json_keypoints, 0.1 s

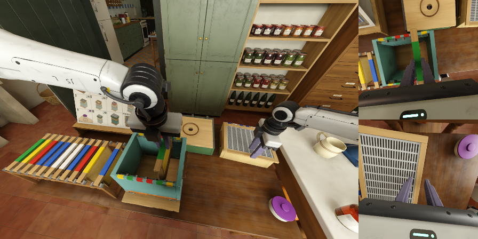R 463 -360 133, 1 0 -100, -97 26 -1, 38. L 395 55 295, 20 -3 -98, -15 -99 0, 19. Base. Camera 152 0 653, 72 0 -69, 0 -100 0
{"right": {"points": [462.4, -359.6, 253.3, 491.1, -367.5, 133.5, 435.1, -352.5, 133.1]}, "left": {"points": [371.4, 58.1, 412.4, 392.4, 35.2, 294.8, 398.1, 73.9, 294.8]}, "base": [0.0, 0.0, 0.000]}

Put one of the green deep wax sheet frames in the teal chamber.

{"right": {"points": [462.4, -359.5, 253.3, 491.1, -367.4, 133.4, 435.2, -352.4, 133.1]}, "left": {"points": [369.5, 58.0, 371.8, 394.0, 44.3, 254.7, 397.0, 64.2, 254.7]}}
